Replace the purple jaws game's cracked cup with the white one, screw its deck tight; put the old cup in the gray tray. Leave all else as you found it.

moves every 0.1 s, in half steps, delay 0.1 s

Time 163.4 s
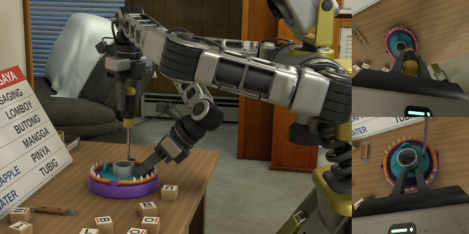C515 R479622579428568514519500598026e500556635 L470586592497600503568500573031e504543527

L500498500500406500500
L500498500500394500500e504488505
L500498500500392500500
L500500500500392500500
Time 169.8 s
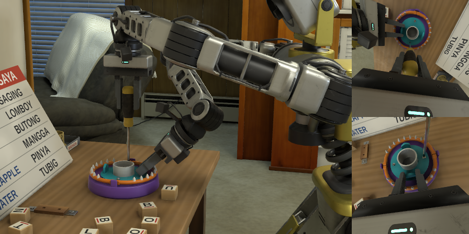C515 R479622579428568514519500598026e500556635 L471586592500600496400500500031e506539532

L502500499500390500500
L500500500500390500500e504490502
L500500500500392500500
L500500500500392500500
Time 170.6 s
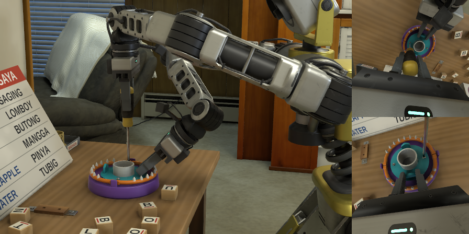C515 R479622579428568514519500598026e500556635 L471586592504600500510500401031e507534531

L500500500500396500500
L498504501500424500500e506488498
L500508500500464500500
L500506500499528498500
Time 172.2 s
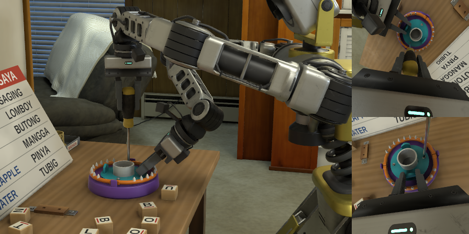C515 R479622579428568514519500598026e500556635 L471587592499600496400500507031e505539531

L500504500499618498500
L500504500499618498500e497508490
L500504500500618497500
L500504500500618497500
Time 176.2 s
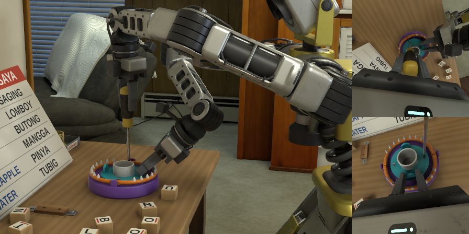C515 R479622579428568514519500598026e500556635 L471586592503600503565501424031e508533529

L500504500499586498500
L500504500499612498500
L502504499500618500500
L500504497500618500500e495512504
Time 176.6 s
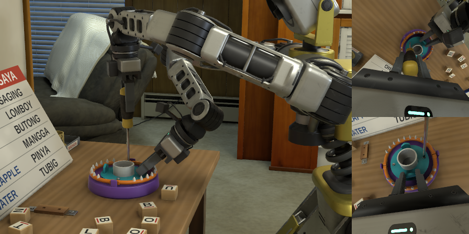C515 R479622579428568514519500598026e500556635 L471587592504600501509500400031e507536531

L499504498499616498500
L500504500499616498500
L500504500499618498500e498510504
L499504498499618498500
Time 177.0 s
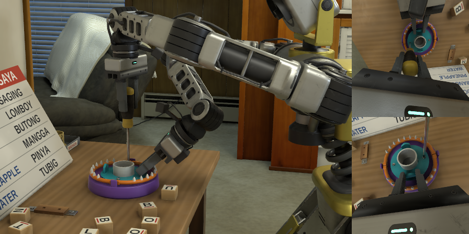C515 R479622579428568514519500598026e500555635 L471587592502600497422500438031e506538532

L500504500500618500500
L500504500500618500500e496508495
L499504498499616498500
L499504498500616497500e496508495
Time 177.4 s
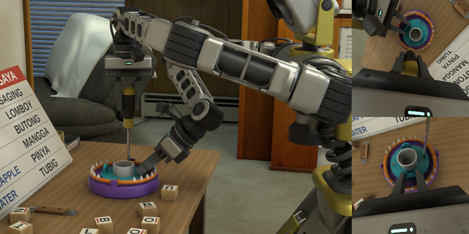C515 R479622579428568514519500598026e500555635 L471587592499600496402500520031e505539531

L499504498500618497500
L500504500500618500500
L500504500500616500500e497508487
L500504500499616498500
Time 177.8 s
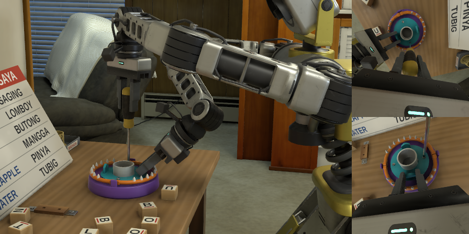C515 R479622579428568514519500598026e500556635 L471587592496600498444500583031e505541529

L500504500499618498500
L500504500499618498500e496512493
L500504500499616498500
L500504500500616500500e496510493
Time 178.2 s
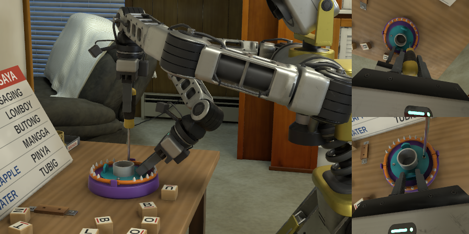C515 R479622579428568514519500598026e500556635 L470587592496600501528500596031e504543527

L500504500500608500500
L500504500499568498500
hold
hold
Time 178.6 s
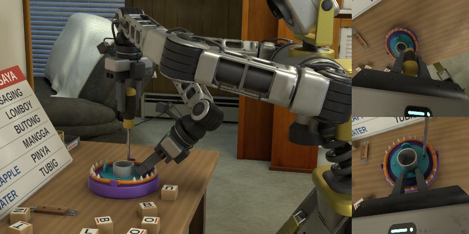C515 R479622579428568514519500598026e500555635 L471587592497600503578501562031e503545527

L500504500502502499500
hold
L500504500
L500504500499500498500
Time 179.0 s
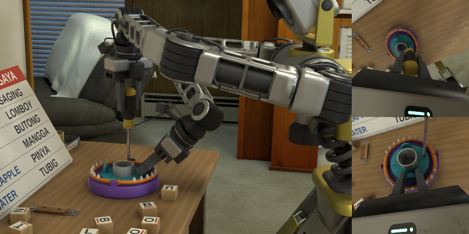C515 R479622579428568514519500598026e500555635 L471587592497600503579500562031e503545526

L500500500499490498500
L500496500499474498500
L500496500500444500500e504488502
L500498500500412500500
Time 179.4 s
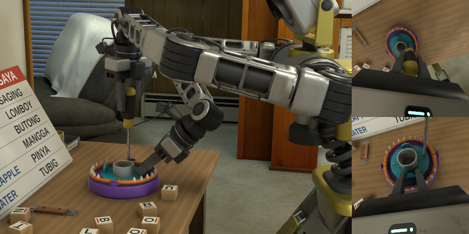C515 R479622579428568514519500598026e500556635 L471586592496600502555500583031e504544527

L499498498500394500500
L499500498500390500500e504488505
L500500500500392500500
L500498500500392500500
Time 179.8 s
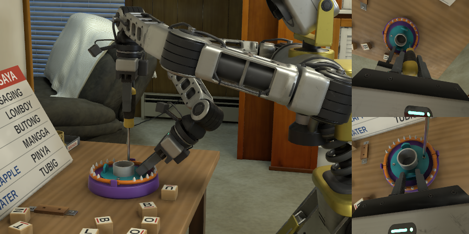C515 R479622579428568514519500598026e500555635 L470586592496600499486500599031e504542528

L500500500500392500500e505490509
L500500500500390500500
L502500499500390500500
L502498499500392500500e504490507
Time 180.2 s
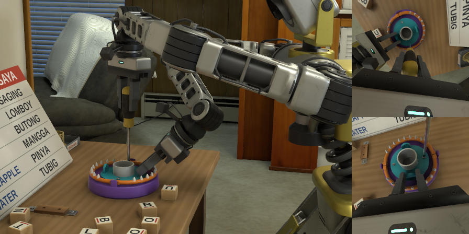C515 R479622579428568514519500598026e500556635 L471586592498600496417500556031e505540530

L500498500500392500500
L500500500500390500500
L500502500500390500500e504492505
L500500500500392500500
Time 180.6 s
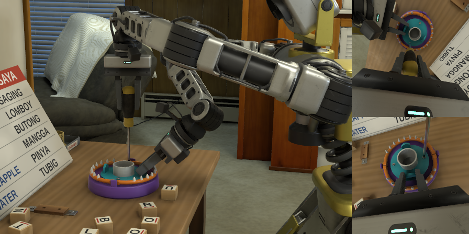C515 R479622579428568514519500598026e500556635 L471586592501600496403500477031e506538532

L500498500500392500500
L500500500500392500500e503490500
L500500500500390500500
L500500500500390500500
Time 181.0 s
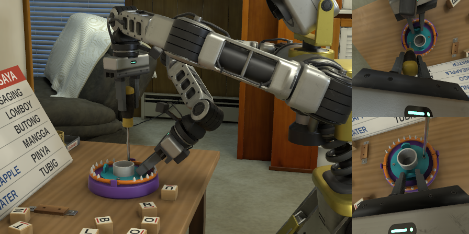C515 R479622579428568514519500598026e500555635 L471586592503600498451500413031e506536532

L500500500502392499500e503488495
L500500500500392500500
L500500500500390500500
L498500501500392500500e506484492
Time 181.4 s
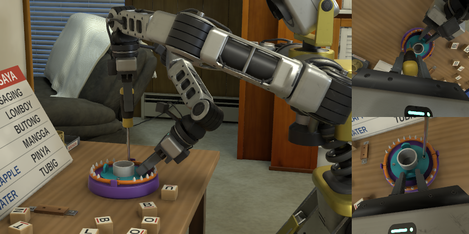C515 R479622579428568514519500598026e500556635 L471586592504600502532500405031e507534530

L500502500500418500500
L500506500500454500500
L500506500500512500500
L499504498499570498500e497512505
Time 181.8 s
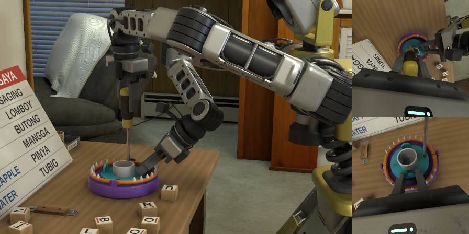C515 R479622579428568514519500598026e500555635 L471587592503600503554501416031e508533529

L500504500499600498500
L502504499500608500500
L502504499500610500500e497512505
L499504498499608498500
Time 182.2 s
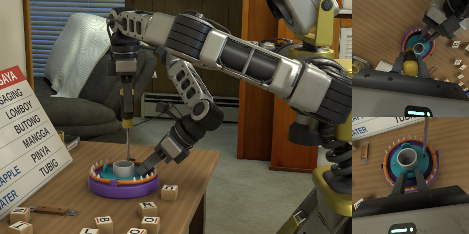C515 R479622579428568514519500598026e500556635 L471587592504600500477500403031e507536531

L500504500499608498500
L499504498500610500500e495510504
L499504498500610500500
L500504500499608498500
